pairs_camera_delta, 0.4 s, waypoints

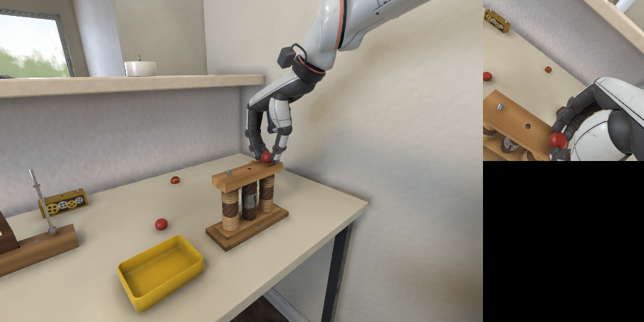R 64 -20 555, 2 93 36, -64 -27 72, 20, tips 21 45 176, 34 87 178, 9 86 178, -14 61 79, -31 59 72. Base. Camera 360, -1 -93 -36

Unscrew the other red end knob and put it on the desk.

position x=-1 y=-3 z=+1 rotation rx=+0.0 ry=-24.1 rz=-8.6 grip=-15 thumb thumb_x=+0 thumb_y=+15 thumb_z=-4 index index_x=-2 index_y=-8 index_z=-3 middle middle_x=+0 middle_y=-8 middle_z=-3 ring ring_x=+0 ring_y=+0 ring_z=+0 little little_x=+1 little_y=+0 little_z=+0 | base forward=+0 left=+0 turn_left=+0.0
